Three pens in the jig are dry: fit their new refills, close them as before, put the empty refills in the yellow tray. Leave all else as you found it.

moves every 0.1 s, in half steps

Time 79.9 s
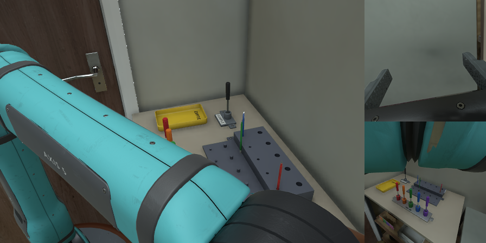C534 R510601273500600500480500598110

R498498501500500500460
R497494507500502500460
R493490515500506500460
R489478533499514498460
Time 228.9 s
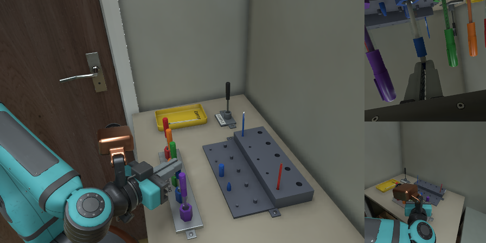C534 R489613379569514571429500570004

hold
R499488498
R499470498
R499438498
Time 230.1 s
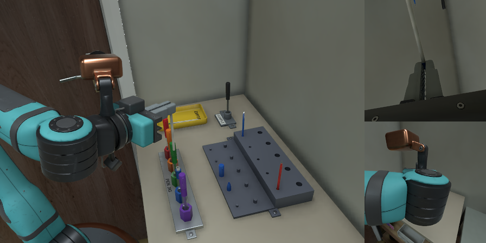C534 R488575383562520576423500563004

R493482552480456514500
R492504555480454514500
R491514556478452513500
R491518556477452512500
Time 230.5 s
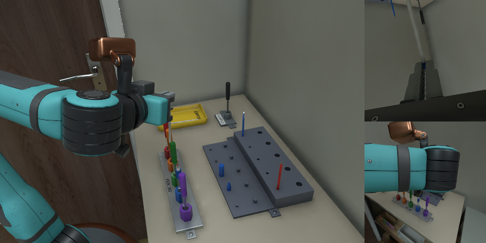C534 R487575391541533585410500543004

R491520556475452510500
R491520556474452509500
R491518556475452506500
R491518556473452504500
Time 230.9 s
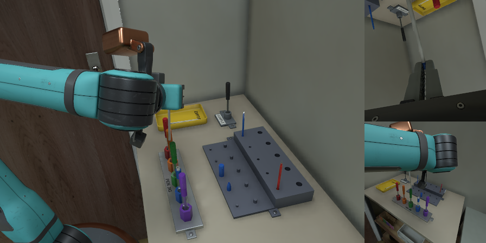C534 R486578399520545587402500522004

R489518557472452503500
R489518557474452501500
R489518557473452500500
R489518557474452499500
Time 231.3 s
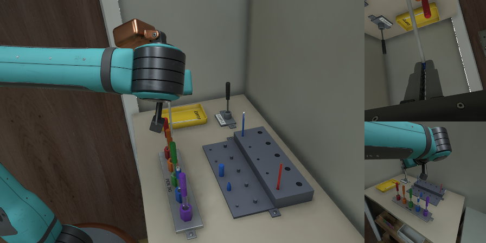C534 R485581409495559581400500494004

R489518557473452497500
R489516557474452494500
R489516554475456493500
R491510539484468494500
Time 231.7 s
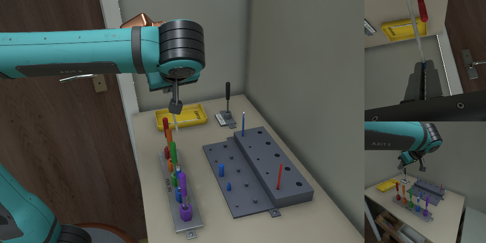C534 R484584418478570568405500469004

R493506522490482497500
hold
R498498501
hold
hold
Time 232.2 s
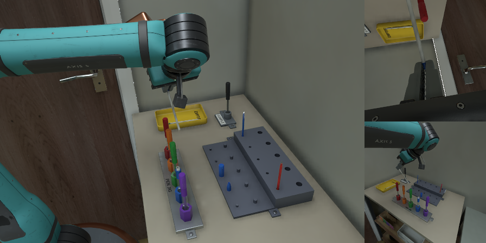C534 R483585420475572565407500464004

hold
R496504518493486497500
R493510535485470493500
R492516550479458488500
R491518556478454486500
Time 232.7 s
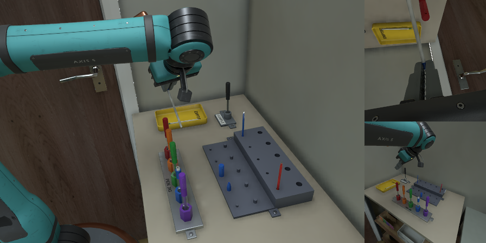C534 R483586424470576557411500454004

R489518557478454483500
R489516557478454483500
R489516557480452482500
R490516559482452481500
